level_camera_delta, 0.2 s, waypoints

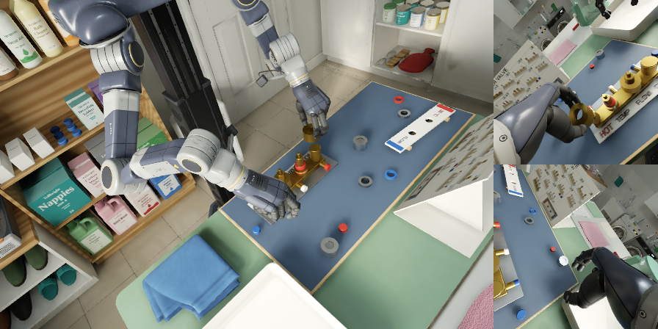R -67 592 408, 0 100 0, 97 0 -24, 52, tips 15 13 124, 24 80 125, 6 80 126, -10 40 66, -21 39 60. L 55 622 697, -1 100 0, -50 0 87, 41, tips 15 -18 124, 24 -75 125, 5 -74 125, -10 -43 56, -22 -42 51. Base. Camera 780, -16 71 68, 98 22 0

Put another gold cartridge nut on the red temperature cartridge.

R500500500500500500501t500499500i500500500m500500500r500500500l500500500 L484495483501482499485t504462487i497520495m500519493r500501500l500500500 B500500500
